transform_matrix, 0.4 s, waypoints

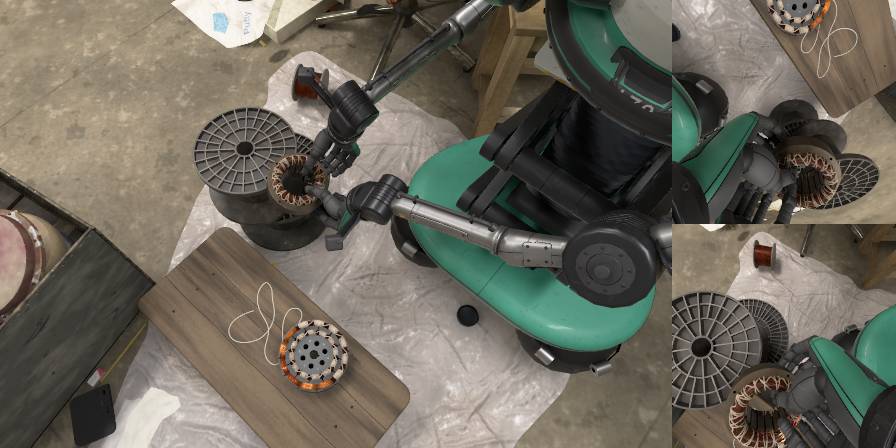R 286 -400 356, 64 -19 -75, -77 -19 -61, 34, tips 15 25 123, 21 73 125, 3 74 125, -13 67 121, -28 69 109. L 333 -348 346, 0 -94 -33, 0 -33 94, 40, tips 15 -20 124, 21 -75 125, 4 -75 125, -13 -70 121, -28 -71 109. Camera 630 -3 1181, -31 -30 -90, -67 74 -2
right matrix: 0.023 -0.771 0.637 0.286 -0.963 -0.189 -0.194 -0.400 0.270 -0.608 -0.747 0.356; gripper: 0.034; thumb: 0.015 0.025 0.123; index: 0.021 0.073 0.125; middle: 0.003 0.074 0.125; ring: -0.013 0.067 0.121; little: -0.028 0.069 0.109
left matrix: 1.000 0.002 0.005 0.333 0.005 -0.330 -0.944 -0.348 0.000 0.944 -0.330 0.346; gripper: 0.040; thumb: 0.015 -0.020 0.124; index: 0.021 -0.075 0.125; middle: 0.004 -0.075 0.125; ring: -0.013 -0.070 0.121; little: -0.028 -0.071 0.109

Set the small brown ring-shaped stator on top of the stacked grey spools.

right matrix: 0.021 -0.766 0.643 0.285 -0.964 -0.187 -0.190 -0.399 0.266 -0.616 -0.742 0.361; gripper: 0.019; thumb: 0.020 0.049 0.116; index: 0.020 0.051 0.119; middle: 0.004 0.060 0.121; ring: -0.012 0.064 0.120
left matrix: 1.000 0.001 0.005 0.333 0.005 -0.331 -0.944 -0.348 0.001 0.944 -0.331 0.347; gripper: 0.025; thumb: 0.017 -0.049 0.115; index: 0.020 -0.057 0.121; middle: 0.004 -0.064 0.122; ring: -0.012 -0.066 0.120
